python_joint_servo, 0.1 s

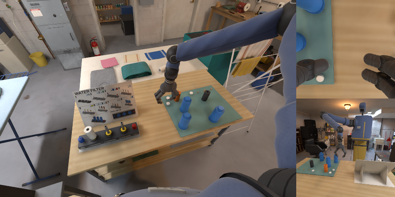R joints 104 40 -126 110 -60 1 63, 706 -240 194, 1 3 -100, -8 100 3, 59, tips 0 -41 166, 15 40 169, -15 40 169. Torso joints 905. Head -9 48. Camera 136 -20 879, 66 -10 -74, -16 -99 0
arm.servo_j([1.817, 0.699, -2.196, 1.928, -1.044, 0.013, 1.091])
arm.gripper.move(0.059)
arm.move_thumb(0.000, -0.041, 0.166)
arm.move_index(0.015, 0.040, 0.169)
arm.move_middle(-0.015, 0.040, 0.169)
torso.move(0.905)
head.move(-0.161, 0.835)

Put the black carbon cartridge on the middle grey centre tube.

arm.servo_j([1.799, 0.775, -2.178, 1.883, -1.078, 0.017, 0.980])
arm.gripper.move(0.058)
arm.move_thumb(0.000, -0.041, 0.167)
torso.move(0.906)
head.move(-0.160, 0.833)
